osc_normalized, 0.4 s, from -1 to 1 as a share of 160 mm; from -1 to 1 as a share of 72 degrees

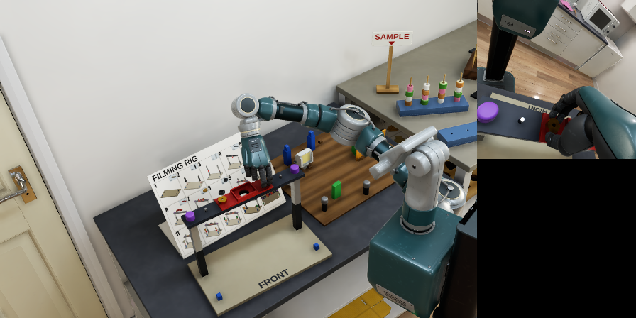R 512 38 1053, 0 -1 -100, -81 59 0, 21, tips 15 28 125, 24 65 125, 6 64 125, -10 41 66, -21 39 60. Base. Camera -286 852 2085, 57 -52 -64, -73 -67 -11

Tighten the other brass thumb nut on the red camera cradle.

[-0.008, -0.007, -0.002, -0.002, -0.002, -0.579, 0.91, 0.008, 0.067, -0.020, -0.005, -0.026, -0.010, -0.005, -0.040, -0.017, 0.000, 0.000, -0.021, 0.004, 0.006, -0.023, 0.000, 0.000, 0.000]
